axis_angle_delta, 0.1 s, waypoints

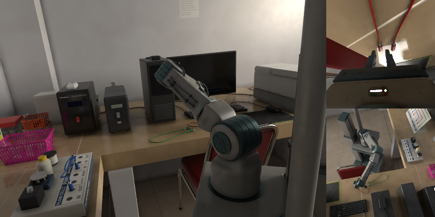R 141 -569 32, -51 -1 -86, 2 -100 0, 27. Base. Camera 69 629 486, 29 -91 -29, -96 -28 -8

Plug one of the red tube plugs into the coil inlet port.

position: -0.1 0.0 -1.8
base: 0.0 0.0 0.1
